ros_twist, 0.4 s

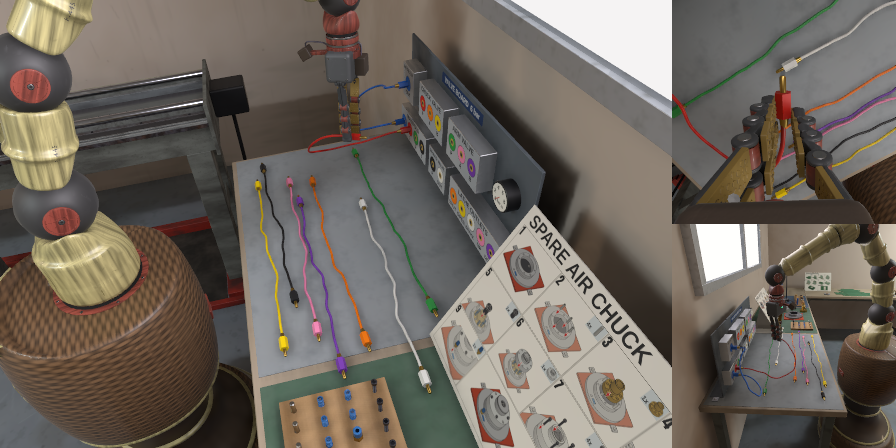R 603 56 951, -5 -8 -100, -63 -77 9, 12. Base. Camera 256 -801 1506, 24 71 -66, 91 -40 -9

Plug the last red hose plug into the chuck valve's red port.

twist: {linear: {x: 0.144, y: 0.018, z: 0.081}, angular: {x: 0.10, y: -0.07, z: 0.69}}
gripper: {position: 0.000}
cmd_vel: {linear: {x: 0.000, y: 0.000}, angular: {z: 0.000}}
